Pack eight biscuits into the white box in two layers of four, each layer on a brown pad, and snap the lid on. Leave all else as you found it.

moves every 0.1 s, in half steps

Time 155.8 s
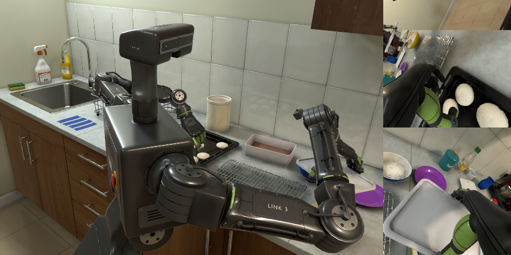C524 R609624458502600500595499532096t516474615i522620615m504620617r488620614l472612597e576610381 L507653549520598508458501591038t515489614i516416615m506456575r490459566l479460559e418591558

L495500497500502502500
L498498498
hold
hold
hold
L499506496502502500500
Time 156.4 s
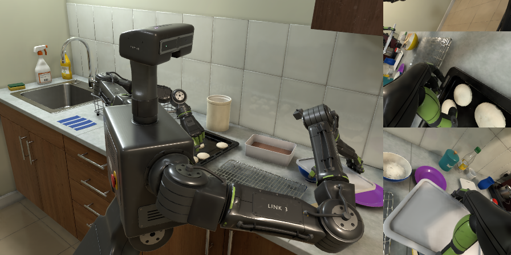C524 R609624458502600500595499532096t516474615i522620615m504620617r488620614l472612597e576610381 L506653549519598508459501591038t515489614i516416615m506456575r490459566l479460559e418591558

L497518495502506500500
L495532495500510500500
L495544497500512500500
L495542497502510500500
L496534497
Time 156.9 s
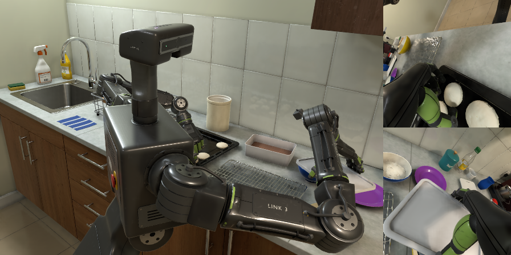C524 R609624458502600500595499532096t516474615i522620615m504620617r488620614l472612597e576610381 L506663548519598507467500594038t515489614i516416615m506456575r490459566l479460559e421592560

L499526496
L497522495500502500500
L497518495i500498501
L497518495t500501501
Li501497502
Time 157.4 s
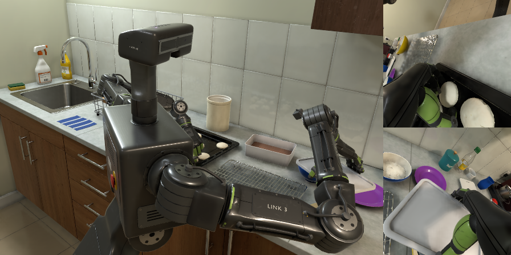C524 R609623458502600500595498532096t516474615i522620615m504620617r488620614l472612597e576610381 L506666548520598506467501595036t515489613i515419614m506456575r490459566l479460559e422592561

Lt500501502
Li501496502
Li501495502
L496520497
Lt501497497i501502495
Lt501495494i501503494
Li501504495
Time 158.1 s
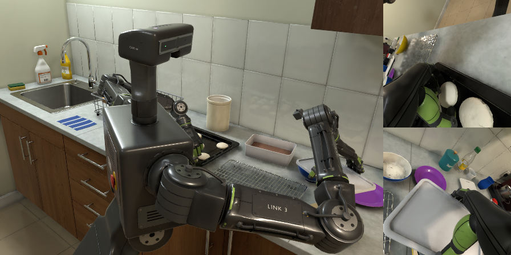C524 R609624458502600500595499532096t516474615i522620615m504620617r488620614l472612597e576610381 L506667548520598507467500595032t514486609i515421609m506456575r490459566l479460559e422593561

L499510496t501501501i500500501
Lt500499503i500502502m500500499r500500499
L497506495502500500500t500496502i500505501m500500497r500500497l500500497
hold
Lt501494499i501505498m500500497r500500497
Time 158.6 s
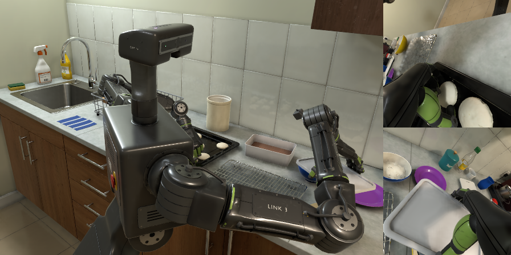C524 R609623458502600500595499532096t516474615i522620615m504620617r488620614l472612597e576610381 L506667548520598507467500595031t515485609i516422609m506456572r490460564l479460557e423593561

Lm500500497r500500497l501499498
L498504498t501495500m500500497l501499498
L498500498m500500497r500500497l500499498
L499498496
L498496498m501500497r500499497l500500498
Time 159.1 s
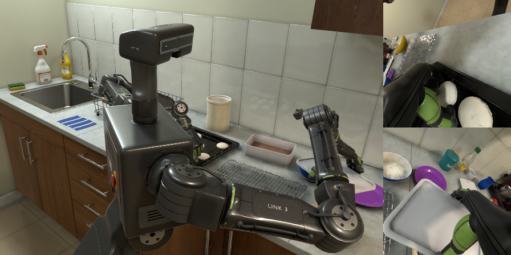C524 R609624458502600500595499532096t516474615i522620615m504620617r488620614l472612597e576610381 L506667548520598507468500595031t515485608i516422608m506456568r490460560l479459554e423593561

L498494498
L498492498m500500497r500499498l500499498
L498486498t501494499m500500497r500499498
L498476498t501494498
L505450497m500499498r499499499l500500499
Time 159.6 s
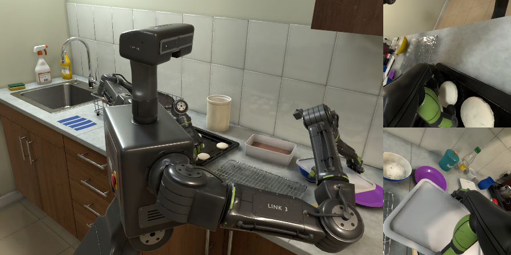C524 R609623458502600500595499532096t516474615i522620615m504620617r488620614l472612597e576610381 L506664548520598507468500595031t515485608i516422608m507456563r490458556l478458551e422592560

L516428499500496500500r499499499
L548434504498488500500
L580450510498482498500
L599460514498480498500
L603462515498478498500
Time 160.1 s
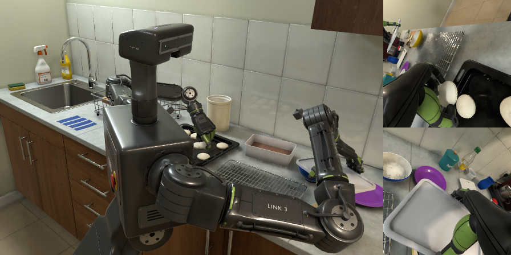C524 R609623458502600500595499532096t516474615i522620615m504620617r488620614l472612597e576610381 L521649551520598508457501590031t516485608i516422608m506455562r490457556l478458551e430595564

L601468515498478498500
L601472515500476498500
L603480515500476498500e589512514
L605490515500478498500
L607494516500478498500
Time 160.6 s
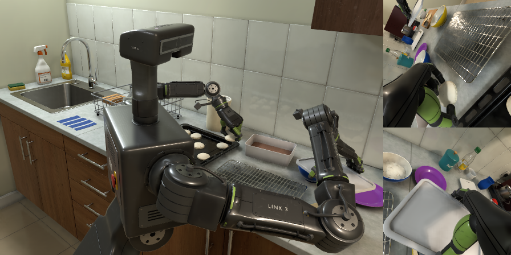C524 R609623458502600500595499532096t516474615i522620615m504620617r488620614l472612597e576610381 L550643556518598511438503579031t516485608i516422608m506455562r490457556l478458551e454600569

L607498516500476498500
L607502518501476496500
L605504517501478496500
L605504517501478496500
L607506518501476496500e598500469
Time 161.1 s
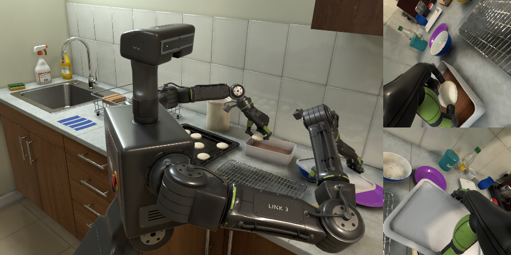C524 R609623458502600500595499532096t516474615i522620615m504620617r488620614l472612597e576610381 L579644561517598513423505564031t516485608i516422608m506455562r490457556l478458551e479604565

L605508517501476496500e602496462
L599508516503478496500
L577506514502484498500
L551502509502490498500t499495499
L524500505502494498500
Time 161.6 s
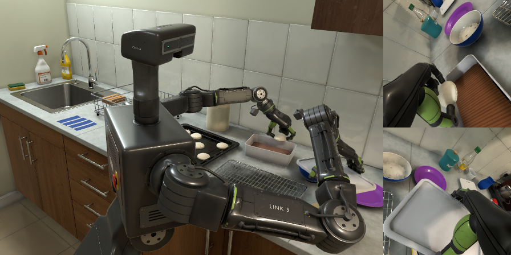C524 R610624458501600500595499532096t516474615i522620615m504620617r488620614l472612597e576610381 L603646565515598515413506550031t515485608i516422608m506455562r490457556l478458551e502603554

hold
hold
L496498499500500498500
hold
Ri499491504m501494501r499495502 L496502497
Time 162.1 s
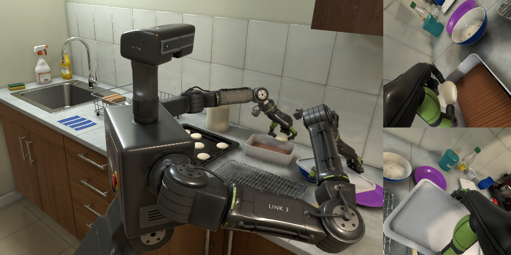C524 R609623458502600500595499532096t516474615i522620615m504620617r488620614l472612597e576610381 L603647565516598515413507549031t515485608i516422608m506455562r490457556l478458551e503603554

L495522495500502500500
L495542495500504500500
L495548495
L496542497
L496530497
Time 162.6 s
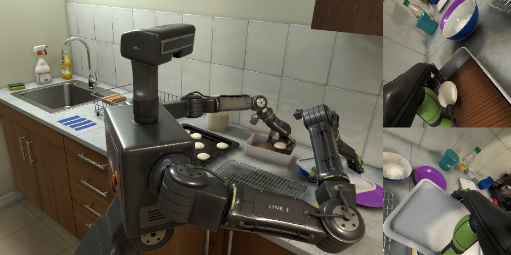C524 R609624458501600500595499532096t516474615i521620615m504620617r488620614l472612597e576610381 L603657565516598515414507550031t515485608i516422608m506455562r490457556l478458551e503608553

L498518498
L498510498
L496506497
hold
hold
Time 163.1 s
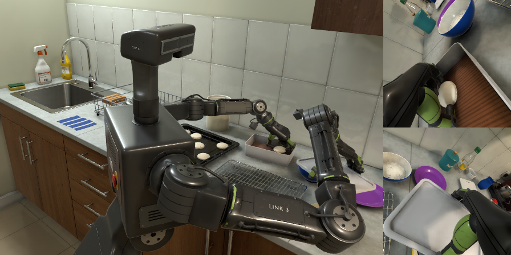C524 R609623458502600500595499532096t516474615i521620615m504620617r488620614l472612597e576610381 L603661565516598515414507550031t515485608i516422608m506455562r490457556l478458551e503610553

hold
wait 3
L497494495
hold
L498496498
Ri501491504m500494502r501495502
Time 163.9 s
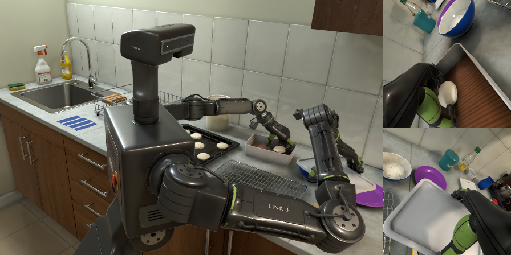C524 R609623458502600500595499532096t516474615i521620615m504620617r488620614l472612597e576610381 L603660565516598515414507550031t515485608i516422608m506455562r490457556l478458551e503610553

Lt500496499i500504499
L496496497t500499500i500501500
L496494497t500501502i500499502
L496490497t499504505i499497505
L495482495t499504506i499497506
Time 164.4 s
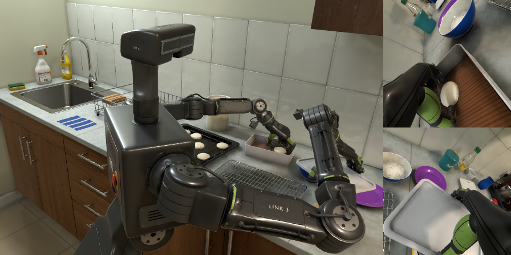C524 R609624458502600500595499532096t516474615i522620615m504620617r488620614l472612597e576610381 L603659565516598515414507550035t514487611i515419612m506455562r490457556l478458551e503610553

L495460495t500503504m500501505r500501502l500501501
L492440498500502500500i500498502m500501506r500502506l501502505e496466507
L469440502500506500500m500500506r500501505l501501504e475470521
L437456507500510500500m500500506r500501503l500501503e446486536
L414476513500514500500m500500505r500500502l501502503e422494541
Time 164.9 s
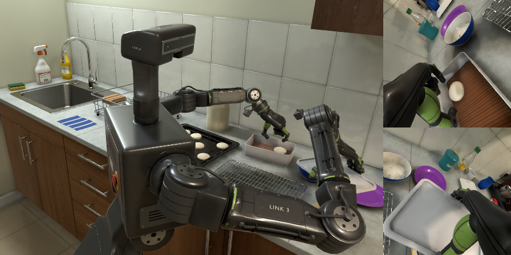C524 R610623458501600500595499532096t516474615i522620615m504620617r488620614l472612597e576610381 L594647566517597515417507555037t514489614i515417615m506456571r490459561l478460555e495604559

L399490516500516502500m500501504r500500502e419502538
L394496517500516502500t501501500r500500502l501501502e412502533
L395496515500516502500r500500502l500500501
L395496515500518502500m500500501r500500502l500499501
L395496515502518502500r500500502
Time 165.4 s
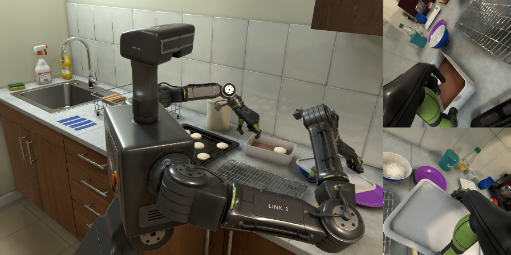C524 R609624458501600500595499532096t516474615i522620615m504620617r488620614l472612597e576610381 L568646570518597513425505566038t515490614i515417615m506457574r490459564l479462558e470604567

L395498515502518502500r500500502l500499501
L393496515500518502500
L394496517500516502500
L394498517502516502500
L394500517502518502500
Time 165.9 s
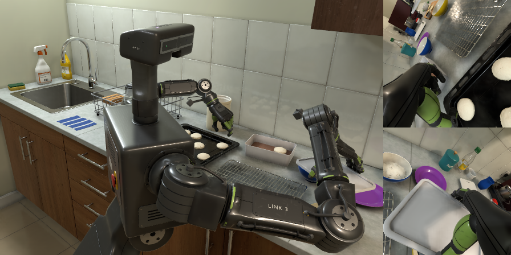C524 R609623458502600500595499532096t516474615i522620615m504620617r488620614l472612597e576610381 L540646575519597512436503577038t515490614i515417615m506457574r490459566l478461559e446601568

L397502516500518502500
L397508516500516502500
L397512516502516502500
L397514516502518502500
L397516516502518502500
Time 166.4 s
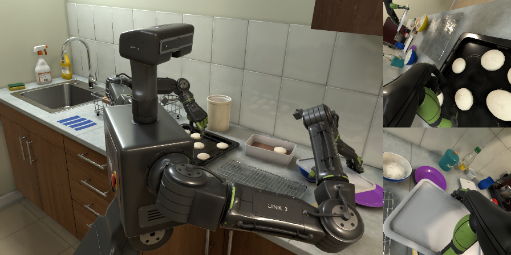C524 R609623458502600500595499532096t516474615i522620615m504620617r488620614l472612597e576610381 L509650580520598509452502587038t515490614i515417615m506457574r490459566l478461559e428594563

L399518516502516502500e453484480
L403516515502514502500
L426512511500512502500
L450508506500508502500
L477502501502504502500
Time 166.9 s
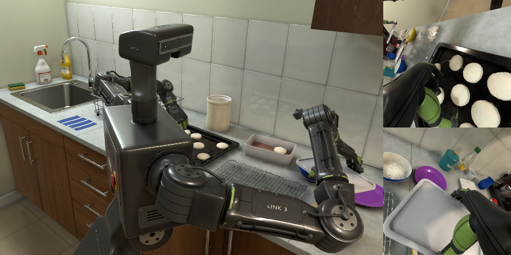C524 R609623458502600500595499532096t516474615i522620615m504620617r488620614l472612597e576610381 L489654584520598507461501592038t515490614i515417615m506457574r490459566l478461559e418590558

L492498500
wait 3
Rt498503501i499491504
L501498496
L503498496
hold
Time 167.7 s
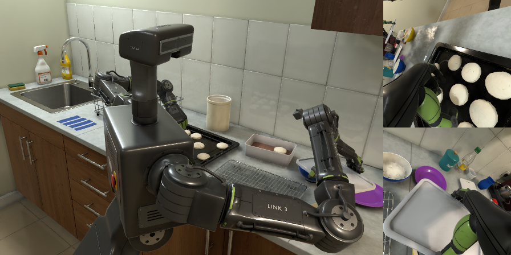C524 R609623458502600500595499532096t517474615i521620615m504620617r488620614l472612597e576610381 L489654584519598508461500592038t515490614i515417615m506457574r490459566l478461559e418590558

hold
hold
L498504498
L499516496
L501532494
L502542492
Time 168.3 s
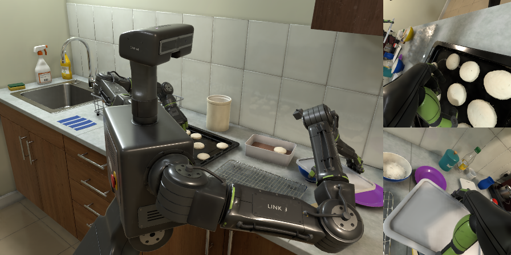C524 R609623458502600500595499532096t517474615i521620615m504620617r488620614l472612597e576610381 L490658584519598508461500592038t515490614i515417615m506457574r490459566l478461559e419590559

L501540494
Rt496503501i500491504 L501532496
L500524498
L498518498
L496516497500500500500
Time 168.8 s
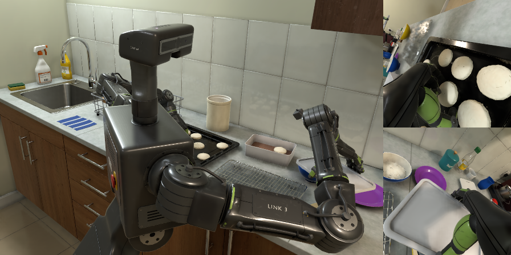C524 R609623458502600500595499532096t516474615i521620615m504620617r488620614l472612597e576610381 L490665583520598508461500592038t515490614i515417614m506457574r490459566l478461559e421591560

L498518498
L498518498
hold
L498518498i501500502
hold
Lt501496496i502506494
Lt501494494
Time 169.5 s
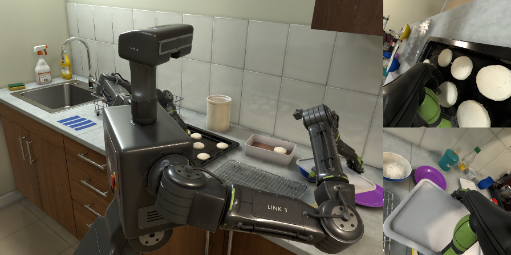C524 R609623458502600500595499532096t516474615i521620615m504620617r488620614l472612597e576610381 L490666583520598508461500592034t514488611i515420611m506457574r490459566l478461559e421592560

hold
Lt501501501i499500500
Lt501499503i500503502m500500499r500500499
Lt500497503i500505501m500500497r500500497l501500497
Lt501496502
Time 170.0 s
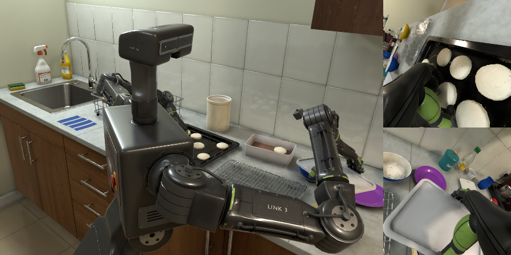C524 R609623458502600500595499532096t516474615i521620615m504620617r488620614l472612597e576610381 L490667583520598508461500592031t514485609i516422609m506457572r490459564l479461558e421592560

Lt501495500i501505498m500500497r500500497
L498506500m500500497r500500497l501499498
L498504498m500500497l501499498
L498500498m500500497r500500497l500500498
L496498497m500500497l500500498
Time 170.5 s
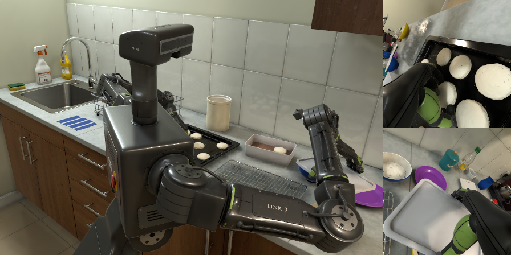C524 R609624458502600500595499532096t516474615i521620615m504620617r488620614l472612597e576610381 L490667583519598508461500592030t514485608i516422608m506457568r490459560l479460554e421592560

L498496498m500500497r500499497l500500498
L498494498
L498490498m500500497r500499498l500499498
L498484498
L501476496m500499498r500499498
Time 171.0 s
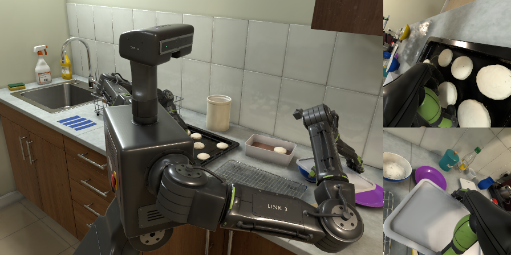C524 R609623458502600500595499532096t516474615i521620615m504620617r488620614l472612597e576610381 L490665583519598508461501592031t515485609i516422608m506456564r490458557l478459551e421591560

L509450496
L524426495500498500500
L557434491500494500500
L588458488498492500500
L607472485498492500500
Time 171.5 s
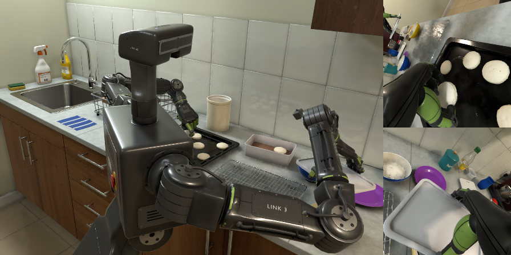C524 R609623458502600500595499532096t516474615i521620615m504620617r488620614l472612597e576610381 L505651582519598508457501590031t515485609i516422608m506456563r490458556l478459551e424593562

L611474486500490498500t500495499m500499500r499499500l500499500
L607478485500490498500
L605482485500490500500
L608488483502490500500e586518518
L610492484502490498500e590518510
